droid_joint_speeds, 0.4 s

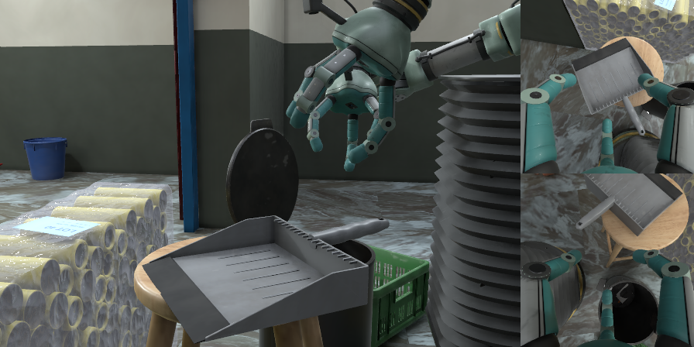R joints 64 26 -65 112 101 -89 144, 450 39 589, 6 57 -82, 79 -53 -30, 84, tips 0 -50 147, 43 25 147, -43 25 147. L joints 120 59 -124 134 85 -84 -125, 483 295 657, 55 9 -83, 55 -78 28, 99, tips 0 58 147, 50 -29 147, -50 -29 147. Torso joints 12. Camera 447 928 722, 17 -97 -19, -99 -17 0

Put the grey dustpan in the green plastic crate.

[0.28, -0.68, -0.45, -0.19, -0.42, -0.37, 0.45, 0.41, 0.000, 0.000, 0.000, 0.000, 0.000, 0.000, 0.000, 0.000, 0.000, 0.12, 0.63, 0.03, 0.14, 0.21, -0.45, 0.06, 0.30, 0.000, 0.000, 0.000, 0.000, 0.000, 0.000, 0.000, 0.000, 0.000, -0.001]
